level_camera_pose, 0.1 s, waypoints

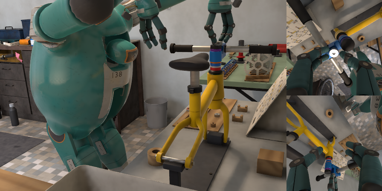R 38 131 967, 24 96 12, -44 0 90, 58, tips 0 -38 145, 12 37 147, -12 37 147. L 254 137 1050, 0 100 0, -84 -1 -54, 26, tips 0 22 145, 12 -21 146, -12 -21 147. Base. Camera 522, -2 30 95, 100 6 0
R510533492524596512456500590058t500500500i500500500m500500500 L564534512500600500416499446026t500500500i500500500m500500500 B500500500

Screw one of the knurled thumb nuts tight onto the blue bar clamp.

R510533492524596511457500590058t500501500 L564534512499600500490500401026i500499500
